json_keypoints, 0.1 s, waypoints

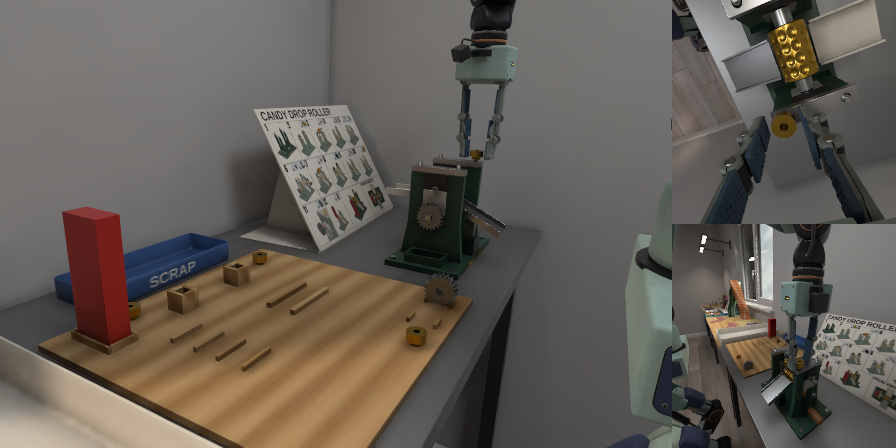R 366 -395 208, -1 1 -100, 100 -9 -1, 36. Base. Camera 150 548 312, 47 -84 -28, -87 -49 3
{"arm": {"points": [366.8, -396.5, 327.8, 337.8, -392.4, 208.1, 393.7, -397.6, 207.5]}, "base": [0.0, 0.0, 0.000]}

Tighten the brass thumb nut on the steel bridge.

{"arm": {"points": [367.0, -396.2, 327.3, 338.0, -392.0, 207.6, 393.9, -398.1, 207.1]}, "base": [-0.2, -0.1, 0.000]}
